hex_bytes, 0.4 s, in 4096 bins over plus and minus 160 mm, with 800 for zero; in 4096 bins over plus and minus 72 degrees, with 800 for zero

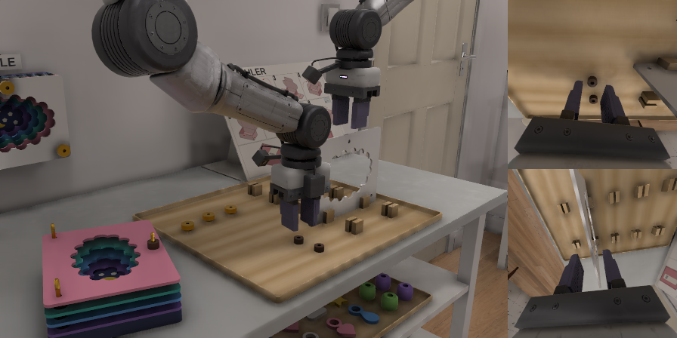R 190 198 974, 0 100 0, -67 0 74, 34. L 82 350 832, 0 100 0, 84 0 54, 32. Base. Camera 400, 0 29 96, 100 0 0

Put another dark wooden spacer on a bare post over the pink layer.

800800800800800800A408057FD932800800800FFF800800800
